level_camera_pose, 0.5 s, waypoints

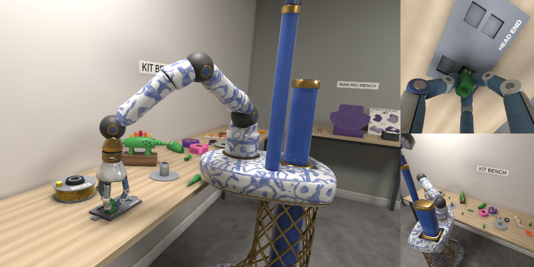R -261 397 738, -4 100 1, 88 4 -47, 18, tips 0 -19 146, 15 7 146, -14 7 146. Base. Camera 434, 1 20 98, 100 -6 0
R435599435496600501588504453018t500500500i500500500m500500500 B500500500

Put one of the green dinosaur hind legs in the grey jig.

R434600435496600501588504453003t500518491i484489491m516489490
